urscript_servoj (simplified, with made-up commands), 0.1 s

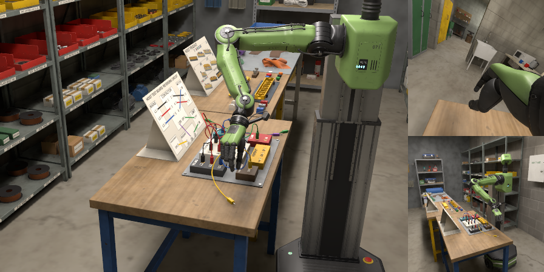R joints -40 92 113 -34 114, 458 -439 973, 28 7 -96, 88 -41 23, 13, tips 15 27 124, 15 67 125, 6 43 74, -10 40 66. Torso joints 779. Base. Camera 1842 -364 1676, -91 -12 -40, -13 99 1
servoj([-0.7017, 1.6049, 1.9773, -0.5956, 1.9916])
rq_move(220)
set_thumb([0.015, 0.027, 0.124])
set_index([0.015, 0.067, 0.125])
set_middle([0.006, 0.043, 0.074])
set_ring([-0.010, 0.040, 0.066])
set_torso([0.779])
set_base([0.000, 0.000, 0.0000])

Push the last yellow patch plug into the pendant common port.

servoj([-0.7285, 1.6390, 1.9524, -0.5578, 2.1110])
rq_move(218)
set_thumb([0.015, 0.026, 0.124])
set_base([0.000, 0.000, -0.0001])
